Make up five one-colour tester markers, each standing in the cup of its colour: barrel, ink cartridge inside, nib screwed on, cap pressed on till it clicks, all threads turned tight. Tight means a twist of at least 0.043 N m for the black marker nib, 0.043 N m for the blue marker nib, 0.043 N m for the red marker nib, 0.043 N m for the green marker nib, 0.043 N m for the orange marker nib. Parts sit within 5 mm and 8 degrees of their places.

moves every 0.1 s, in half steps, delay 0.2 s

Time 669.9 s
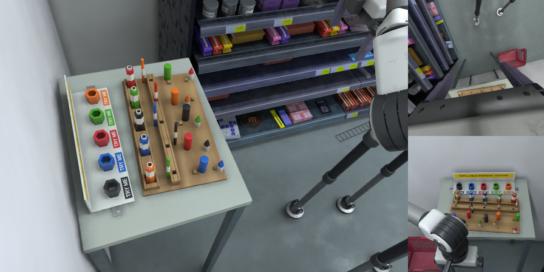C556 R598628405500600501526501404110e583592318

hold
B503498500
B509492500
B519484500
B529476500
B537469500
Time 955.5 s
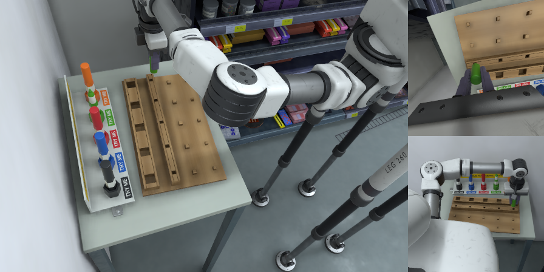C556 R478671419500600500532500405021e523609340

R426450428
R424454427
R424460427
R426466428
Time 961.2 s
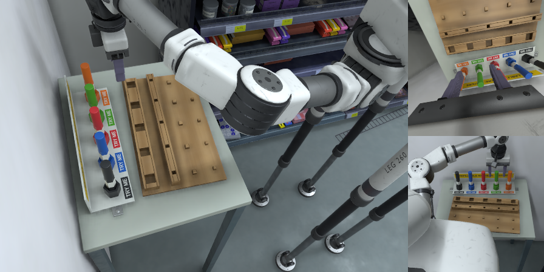C556 R462652393500600500532500405060e529604333

hold
hold
hold
hold
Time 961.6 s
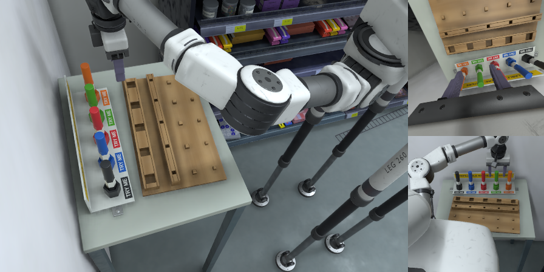C556 R462652393500600500532500405060e529604333

done
